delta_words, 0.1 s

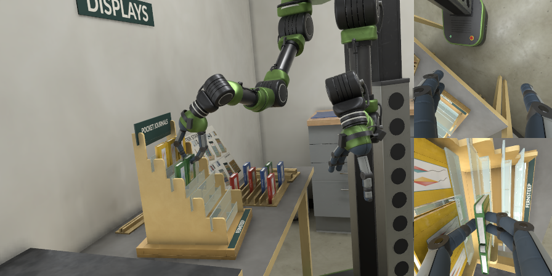R -82 243 1158, -21 98 7, 94 22 -26, 10, tips 0 -15 145, 12 11 145, -12 11 146. L 336 298 925, -5 97 26, 19 26 -95, 126, tips 0 75 145, 12 -74 147, -12 -74 147. Base. Camera 504, -2 16 99, 99 11 0

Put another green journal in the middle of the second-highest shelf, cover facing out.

R left 1 down 3 tipaway 0 close 10t500510495i500494498m500493497 L right 0 B500500500
